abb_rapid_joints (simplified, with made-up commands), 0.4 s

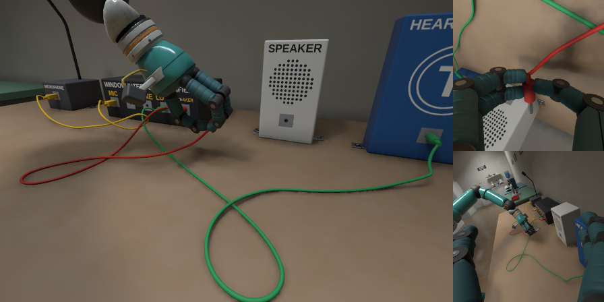R joints 51 50 21 103 -59 80 -108, 482 -214 343, 19 98 -7, 94 -20 -29, 126, tips 0 -75 146, 12 74 147, -12 74 147. L joints 110 86 -107 117 104 -25 -59, 504 191 54, 31 -53 -79, 27 85 -46, 6, tips 0 13 129, 12 -10 130, -12 -11 131. Torso joints 423. Base. Head 23 24. Camera 186 36 170, 84 35 -41, 39 -92 0
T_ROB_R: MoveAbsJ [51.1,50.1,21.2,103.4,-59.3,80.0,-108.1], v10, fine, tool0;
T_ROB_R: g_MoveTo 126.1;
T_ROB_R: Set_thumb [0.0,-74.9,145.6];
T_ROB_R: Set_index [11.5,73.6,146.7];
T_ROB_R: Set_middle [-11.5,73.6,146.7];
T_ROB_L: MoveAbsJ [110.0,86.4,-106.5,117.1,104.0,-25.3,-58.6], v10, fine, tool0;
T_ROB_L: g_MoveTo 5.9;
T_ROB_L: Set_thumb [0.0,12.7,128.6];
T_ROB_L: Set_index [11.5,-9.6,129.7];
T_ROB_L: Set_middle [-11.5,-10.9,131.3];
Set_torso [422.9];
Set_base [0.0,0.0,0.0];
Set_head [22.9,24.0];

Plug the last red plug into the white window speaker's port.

T_ROB_R: MoveAbsJ [51.1,50.1,21.2,103.4,-59.3,79.9,-108.0], v10, fine, tool0;
T_ROB_L: MoveAbsJ [106.9,69.7,-98.8,102.4,118.8,-34.2,-58.3], v300, fine, tool0;
T_ROB_L: g_MoveTo 0.0;
T_ROB_L: Set_thumb [0.0,-5.2,116.6];
T_ROB_L: Set_index [11.5,4.0,121.6];
T_ROB_L: Set_middle [-11.5,6.6,120.7];
Set_base [0.1,-0.1,0.0];
